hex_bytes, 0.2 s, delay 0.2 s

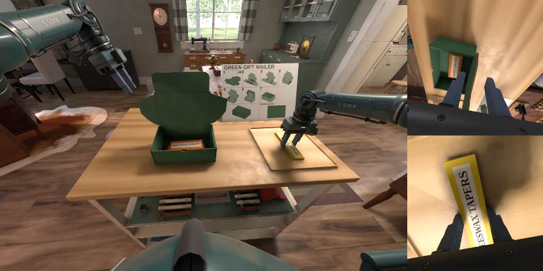R 378 412 442, 0 100 0, -100 0 -6, 40. L -266 182 487, 34 94 2, -6 1 100, 34. Base. Camera 1282, 0 64 77, 100 0 0

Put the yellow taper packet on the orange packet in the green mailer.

7FD80D73E800800800B9B800800800800800800B10800800800
